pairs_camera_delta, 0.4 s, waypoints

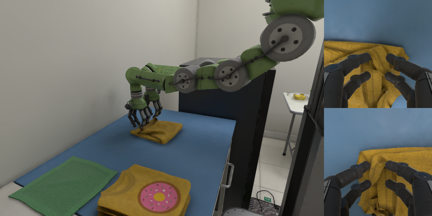R -55 40 1110, 5 94 33, 86 12 -50, 24, tips 19 -20 147, 18 20 147, -18 20 147, -18 -20 146. L -117 86 999, 6 94 32, -86 -12 50, 24, tips 18 20 147, 18 -20 147, -18 -20 146, -18 20 147. Base. Camera 488, -1 -94 -35

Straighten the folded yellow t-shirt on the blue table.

R: position x=+6 y=-9 z=-7 rotation rx=+0.1 ry=-0.2 rz=+0.5 grip=+1 index index_x=+0 index_y=+0 index_z=+0 middle middle_x=+0 middle_y=+0 middle_z=+0 ring ring_x=+0 ring_y=+0 ring_z=+0 | L: position x=+6 y=-11 z=-8 rotation rx=+0.2 ry=-0.2 rz=+0.4 grip=+1 thumb thumb_x=+0 thumb_y=+0 thumb_z=+0 index index_x=+0 index_y=+0 index_z=+0 middle middle_x=+0 middle_y=+0 middle_z=+0 ring ring_x=+0 ring_y=-1 ring_z=+0 | base forward=+0 left=+0 turn_left=+0.0
